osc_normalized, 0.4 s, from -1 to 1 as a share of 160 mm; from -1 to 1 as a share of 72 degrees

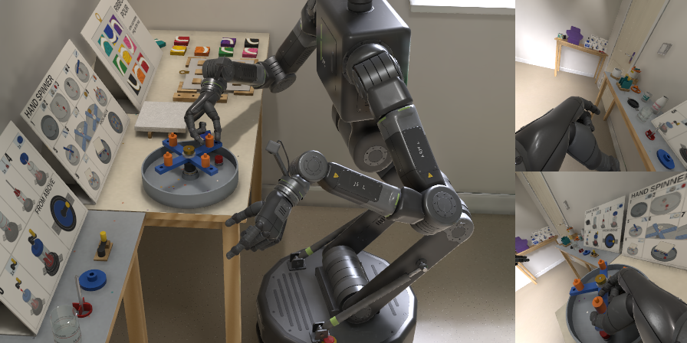R 400 14 107, -23 79 -57, 96 27 -1, 18, tips 15 24 124, 15 70 125, 6 44 73, -10 41 65, -22 40 58. L 411 498 164, 82 -10 -57, -12 -99 0, 60, tips 15 4 124, 15 -98 125, 6 -43 75, -10 -40 66, -21 -39 60. Base. Camera 570 1677 1162, -15 -81 -57, -98 18 0

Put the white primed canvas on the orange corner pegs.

[0.004, -0.030, 0.060, 0.000, 0.000, 0.000, 0.64, 0.000, 0.000, 0.000, 0.000, 0.000, 0.000, 0.001, -0.007, 0.003, 0.000, -0.006, 0.000, 0.006, -0.006, 0.004, 0.089, -0.098, 0.020, 0.008, 0.009, -0.037, -0.23, 0.000, -0.007, 0.000, 0.000, 0.007, 0.000, 0.000, 0.000, 0.000, 0.000, 0.000, 0.000, 0.000, 0.000, 0.000, 0.000, 0.000, 0.000]
